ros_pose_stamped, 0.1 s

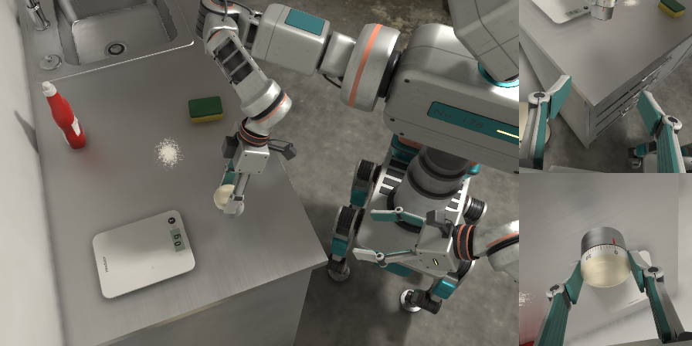R 480 -455 130, 35 -19 -92, 80 57 19, 60. L 465 -133 174, -1 -82 -57, -100 6 -7, 90. Camera 923 -170 1049, -48 -23 -85, -41 91 -1
right_pose: {position: {x: 0.4800, y: -0.4553, z: 0.1302}, orientation: {x: 0.462, y: 0.863, z: -0.002, w: 0.206}}
right_gripper: {position: 0.0605}
left_pose: {position: {x: 0.4648, y: -0.1328, z: 0.1737}, orientation: {x: 0.596, y: -0.658, z: 0.338, w: 0.313}}
left_gripper: {position: 0.0897}

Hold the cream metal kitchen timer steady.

right_pose: {position: {x: 0.4746, y: -0.3808, z: 0.1302}, orientation: {x: 0.461, y: 0.864, z: 0.035, w: 0.201}}
right_gripper: {position: 0.0508}
left_pose: {position: {x: 0.4672, y: -0.1767, z: 0.1487}, orientation: {x: 0.617, y: -0.643, z: 0.356, w: 0.281}}
